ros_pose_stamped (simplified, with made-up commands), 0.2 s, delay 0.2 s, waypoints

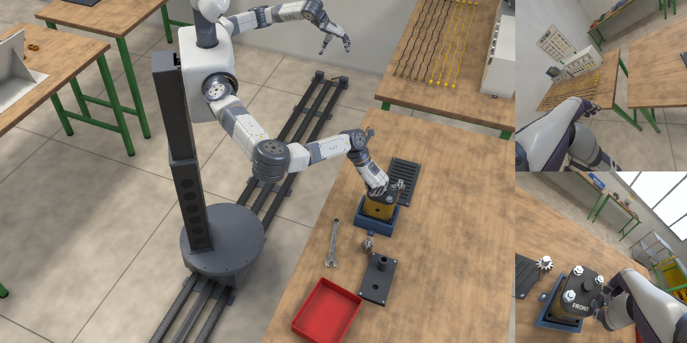R 535 -498 180, -1 0 -100, 66 -75 0, 4, tips 16 33 124, 16 59 125, 6 44 67, -10 40 59, -21 39 54. L 590 205 298, 0 0 -100, -100 0 0, 96, tips 15 12 123, 21 -106 124, 4 -106 125, -13 -107 122, -28 -104 102. Base. Camera 9 -1438 1372, 9 68 -73, 99 -17 -3
right_pose: {position: {x: 0.5345, y: -0.4980, z: 0.1798}, orientation: {x: -0.935, y: -0.354, z: 0.003, w: 0.001}}
right_gripper: {position: 0.0039}
right_thumb: {thumb_x: 0.0159, thumb_y: 0.0326, thumb_z: 0.1240}
right_index: {index_x: 0.0159, index_y: 0.0593, index_z: 0.1254}
right_middle: {middle_x: 0.0064, middle_y: 0.0436, middle_z: 0.0668}
right_ring: {ring_x: -0.0095, ring_y: 0.0396, ring_z: 0.0588}
right_little: {little_x: -0.0210, little_y: 0.0392, little_z: 0.0535}
left_pose: {position: {x: 0.5898, y: 0.2050, z: 0.2979}, orientation: {x: 0.707, y: -0.707, z: 0.001, w: 0.000}}
left_gripper: {position: 0.0960}
left_thumb: {thumb_x: 0.0150, thumb_y: 0.0120, thumb_z: 0.1231}
left_index: {index_x: 0.0211, index_y: -0.1056, index_z: 0.1242}
left_middle: {middle_x: 0.0040, middle_y: -0.1062, middle_z: 0.1253}
left_ring: {ring_x: -0.0126, ring_y: -0.1069, ring_z: 0.1215}
left_little: {little_x: -0.0282, little_y: -0.1044, little_z: 0.1022}
base: {forward: 0.0000, left: 0.0000, turn_left: 0.000}

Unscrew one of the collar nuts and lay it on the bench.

right_pose: {position: {x: 0.5345, y: -0.4980, z: 0.1798}, orientation: {x: -0.742, y: -0.671, z: 0.001, w: 0.002}}
right_gripper: {position: 0.0000}
right_thumb: {thumb_x: 0.0165, thumb_y: 0.0456, thumb_z: 0.1197}
right_index: {index_x: 0.0185, index_y: 0.0446, index_z: 0.1200}
right_middle: {middle_x: 0.0064, middle_y: 0.0436, middle_z: 0.0642}
right_ring: {ring_x: -0.0096, ring_y: 0.0407, ring_z: 0.0572}
right_little: {little_x: -0.0210, little_y: 0.0402, little_z: 0.0519}
left_pose: {position: {x: 0.5904, y: 0.2051, z: 0.2976}, orientation: {x: 0.707, y: -0.707, z: 0.000, w: 0.000}}
base: {forward: 0.0001, left: 0.0001, turn_left: 0.001}
